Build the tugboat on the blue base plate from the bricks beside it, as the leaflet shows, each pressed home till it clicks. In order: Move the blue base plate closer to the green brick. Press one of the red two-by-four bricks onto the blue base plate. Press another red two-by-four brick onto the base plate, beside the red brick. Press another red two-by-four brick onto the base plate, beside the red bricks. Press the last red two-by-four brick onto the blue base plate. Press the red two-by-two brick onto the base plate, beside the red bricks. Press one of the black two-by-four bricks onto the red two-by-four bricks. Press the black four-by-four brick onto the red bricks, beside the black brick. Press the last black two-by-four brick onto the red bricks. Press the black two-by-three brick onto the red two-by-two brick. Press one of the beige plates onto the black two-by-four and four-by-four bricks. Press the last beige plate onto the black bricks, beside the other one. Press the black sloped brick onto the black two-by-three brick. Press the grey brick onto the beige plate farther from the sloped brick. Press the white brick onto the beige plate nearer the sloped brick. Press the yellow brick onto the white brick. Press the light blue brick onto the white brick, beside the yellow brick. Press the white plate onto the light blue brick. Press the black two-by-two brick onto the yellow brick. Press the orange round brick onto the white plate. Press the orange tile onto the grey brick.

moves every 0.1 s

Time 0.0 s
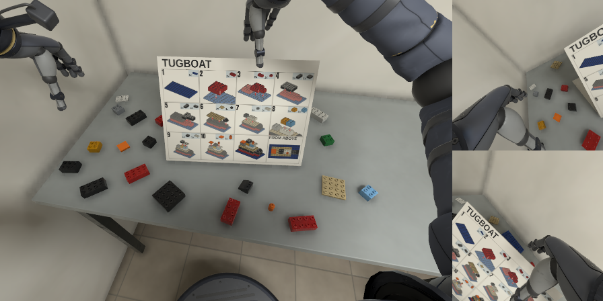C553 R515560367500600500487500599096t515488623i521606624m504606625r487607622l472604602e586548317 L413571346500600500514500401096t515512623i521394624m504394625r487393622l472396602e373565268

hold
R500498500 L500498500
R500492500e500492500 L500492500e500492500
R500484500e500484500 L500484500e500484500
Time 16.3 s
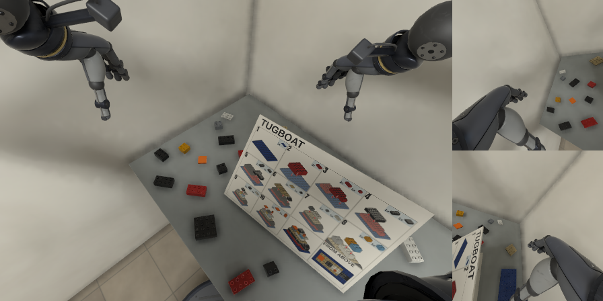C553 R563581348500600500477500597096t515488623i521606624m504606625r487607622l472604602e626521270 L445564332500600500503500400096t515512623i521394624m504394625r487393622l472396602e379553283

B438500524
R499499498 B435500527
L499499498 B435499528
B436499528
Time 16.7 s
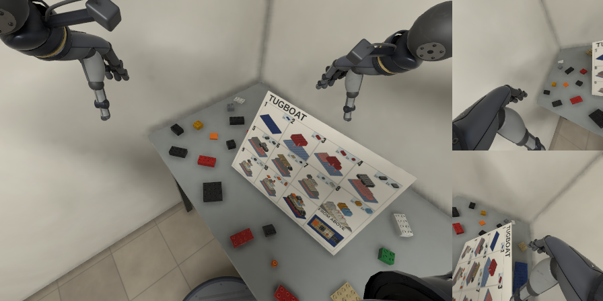C553 R563581349500600500477500597096t515488623i521606624m504606625r487607622l472604602e626521271 L444564332500600500503500400096t515512623i521394624m504394625r487393622l472396602e380553285

B439500526
B444500524
B450500525
B457500522
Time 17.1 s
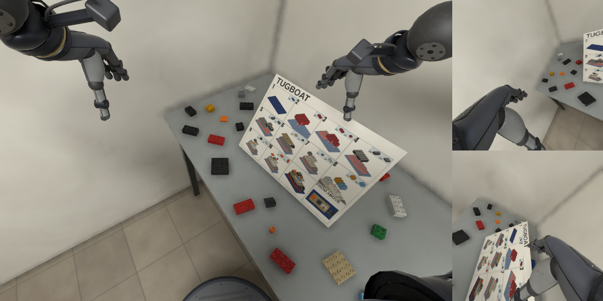C553 R563581349500600500477500597096t515488623i521606624m504606625r487607622l472604602e626521271 L444564332500600500503500400096t515512623i521394624m504394625r487393622l472396602e379553283

L500501502 B466500517
R501501502 B477500512
B488500506
B496500498
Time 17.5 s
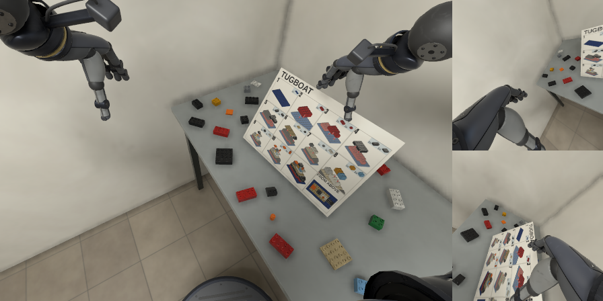C553 R563581349500600500477499597096t515488623i521606624m504606625r487607622l472604602e626521270 L445564333500600500503500400096t515512623i521394624m504394625r487393622l472396602e379554280

B500500485
B501500467
R501499499 L502499500 B500501451
R503499498 B500501442
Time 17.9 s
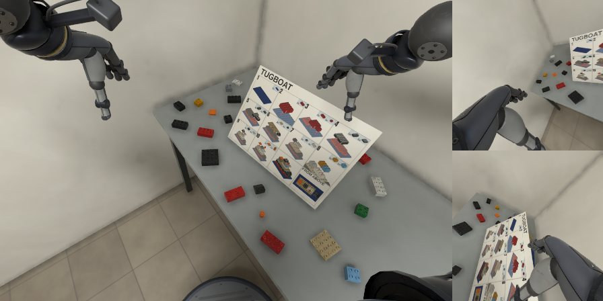C553 R564581348500600500477500597096t515488623i521606624m504606625r487607622l472604602e626521271 L445564333501600500503500400096t515512623i521394624m504394625r487393622l472396602e378553276

L503499499 B500501441
B500501448
B500501460
B500501477
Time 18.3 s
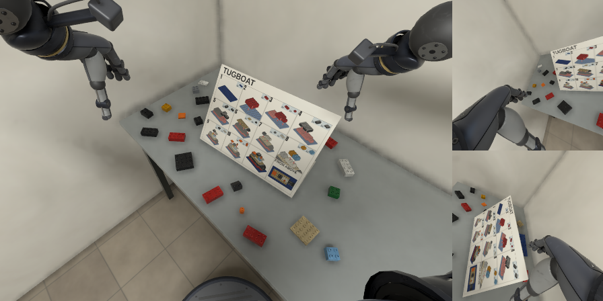C553 R563581348500600500477500597096t515488623i521606624m504606625r487607622l472604602e626521269 L445564333500600500503500400096t515512623i521394624m504394625r487393622l472396602e379553278

L498500499 B503501491
R498500500 L498500499 B511500492
B524500483
R500502504 L500502504 B536500473
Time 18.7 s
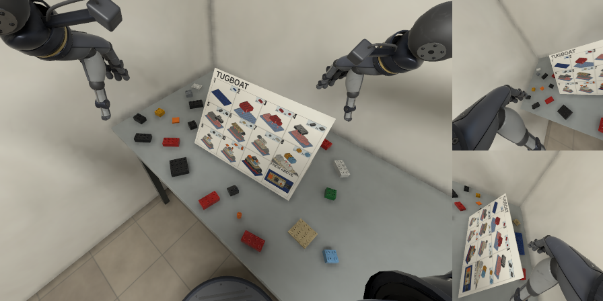C552 R563581349500600501477499597096t515488623i521606624m504606625r487607622l472604602e627521269 L445564333500600501503501400096t515512623i521394624m504394625r487393622l472396602e379554278

B547499464
B555498457
L502500502 B559498454
R501500500 B561497454
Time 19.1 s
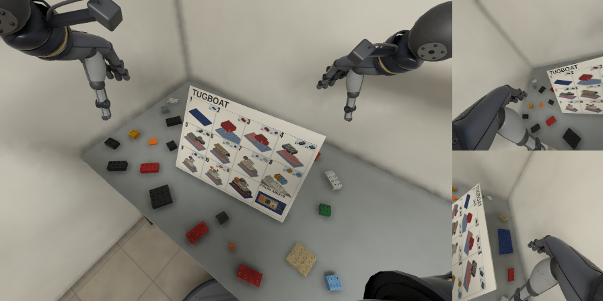C553 R563581348500600500477500597096t515488623i521606624m504606625r487607622l472604602e626521267 L445564332500600500503500400096t515512623i521394624m504394625r487393622l472396602e379553274

B560497454
B556498459
B549498465
B540499470
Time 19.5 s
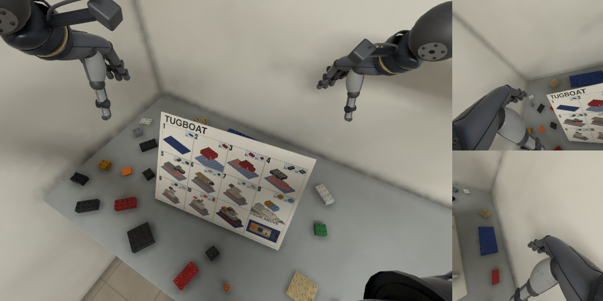C553 R564582348500600500477500597096t515488623i521606624m504606625r487607622l472604602e626521267 L445565332500600500503500400096t515512623i521394624m504394625r487393622l472396602e379553275

B528499479
B515499489
R499498496 L499498495
hold
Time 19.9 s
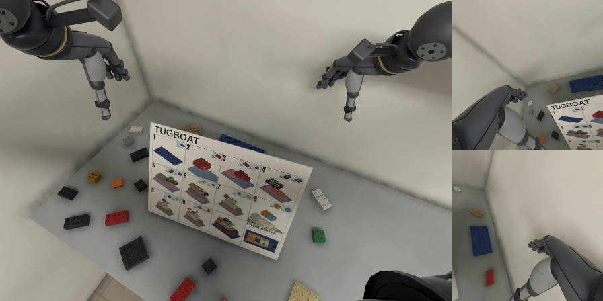C553 R563581348500600500477500597096t515488623i521606624m504606625r487607622l472604602e626521268 L445564332500600500503500400096t515512623i521394624m504394625r487393622l472396602e379553279

hold
hold
hold
hold
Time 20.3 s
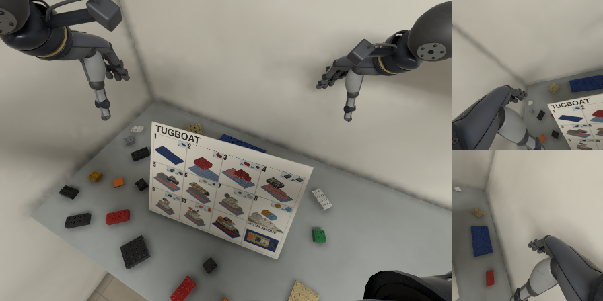C553 R563581348500600500477500597096t515488623i521606624m504606625r487607622l472604602e626521268 L445564332500600500503500400096t515512623i521394624m504394625r487393622l472396602e379553279

hold
hold
R505503489500498500500 L507506500 B500500500
R511506480500495500500 L516513503
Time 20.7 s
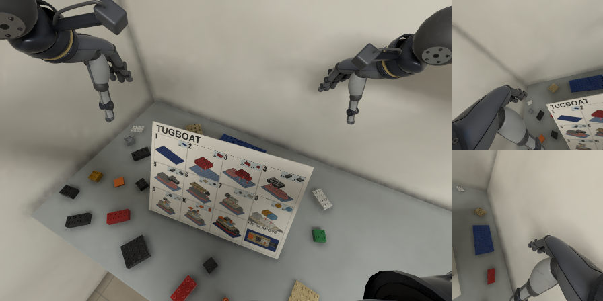C553 R565582345500600500475500597096t515488623i521606624m504606625r487607622l472604602e629523267 L447566333500600500503500400096t515512623i521394624m504394625r487393622l472396602e381554280

R515508474500493500500 L522517503
R516509471500492500500 L524518502
R514510469500490500500e510592477 L522518502
R514510467499489500500e498592478 L520518503
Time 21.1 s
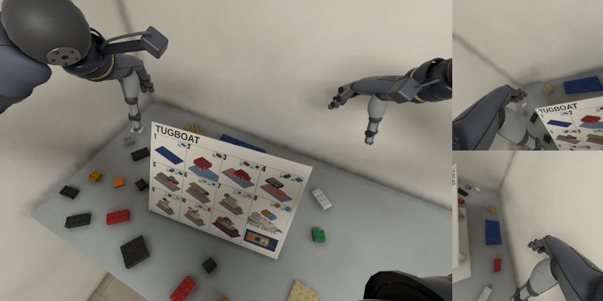C553 R571586333499600501462499592096t515488623i521606624m504606625r487607622l472604602e635555256 L456574334500600500503500400096t515512623i521394624m504394625r487393622l472396602e385558286

R517511465499489499500e490578473 L519518503
R520512460499487499500e483567468 L518516502
R523514455499485499500e480555461 L516513502
R523514453499484499500e479543458 L510508501
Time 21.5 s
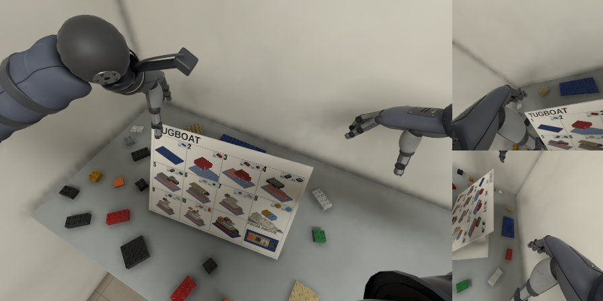C553 R580592314499600501444499583096t515488623i521606624m504606625r487607622l472604602e628587241 L464581335500600500503500400096t515512623i521394624m504394625r487393622l472396602e391561290

R523514453499484499500e478534459
R521513457499486499500
R519512462499489499500e482515465
R516509469499492499500e489502467
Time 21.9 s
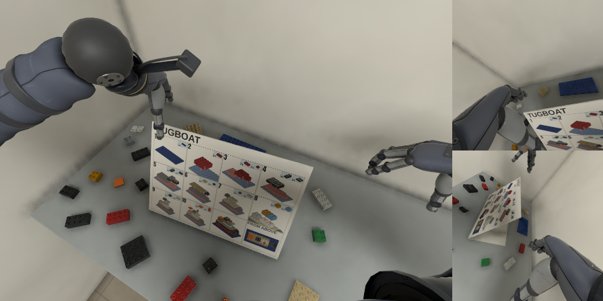C553 R589597297500600501429499570096t515488623i521606624m504606625r487607622l472604602e618599224 L464581335500600500503500400096t515512623i521394624m504394625r487393622l472396602e392561290

R512507476499494499500e495494471
R507504486e499493482
R503501495499499500500e501495494 L500500500
hold
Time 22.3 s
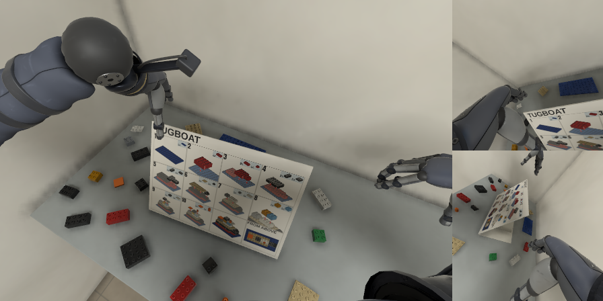C553 R591598292500600501426499567096t515488623i521606624m504606625r487607622l472604602e616598216 L464581335500600500503500400096t515512623i521394624m504394625r487393622l472396602e392561291

hold
hold
B495500500
B486500500
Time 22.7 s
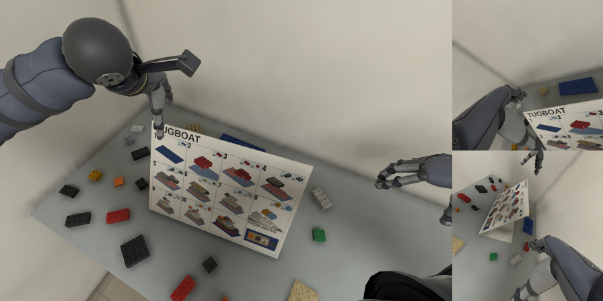C553 R591598291500600500426500567096t515488623i521606624m504606625r487607622l472604602e617597215 L464581335500600500503500400096t515512623i521394624m504394625r487393622l472396602e392561290

B474500500
B463500499
B454500499
B447500499
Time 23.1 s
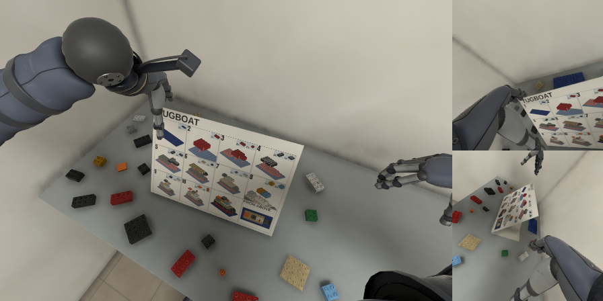C553 R591598292500600500426500567096t515488623i521606624m504606625r487607622l472604602e616597219 L464581335500600500503500400096t515512623i521394624m504394625r487393622l472396602e391561293

B441500500
B437500500
B436500501
B438500501
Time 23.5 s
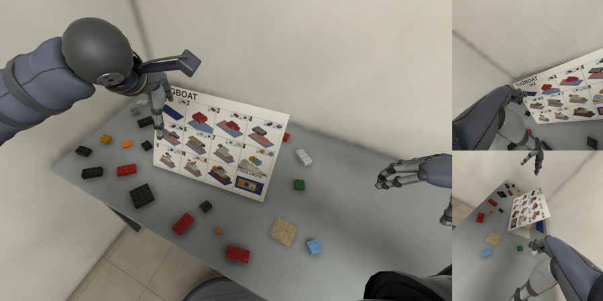C553 R591598292500600500426500567096t515488623i521606624m504606625r487607622l472604602e616597219 L464581335500600500503500400096t515512623i521394624m504394625r487393622l472396602e391561294

B441500501
B446500500
B453500500
B463500501
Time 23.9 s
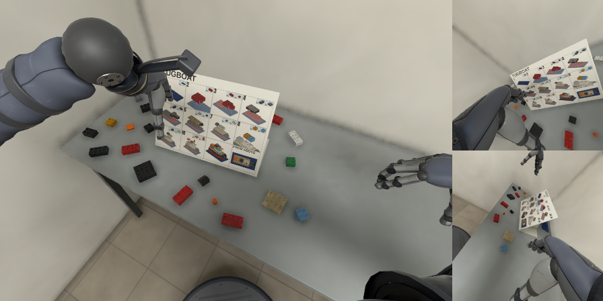C553 R591598292500600500426500567096t515488623i521606624m504606625r487607622l472604602e616598218 L464581335500600500503500400096t515512623i521394624m504394625r487393622l472396602e391561293

B473500501
B484500500
B495500501
B501500507
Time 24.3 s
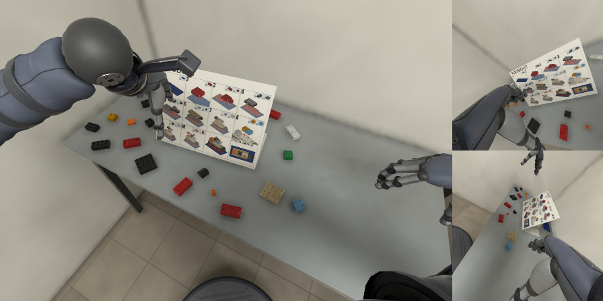C553 R591598292500600501426500567096t515488623i521606624m504606625r487607622l472604602e616598216 L464581335500600500503500400096t515512623i521394624m504394625r487393622l472396602e392561291

B501500516
B500500526
R499499499 L498499497 B500500534
B500500542
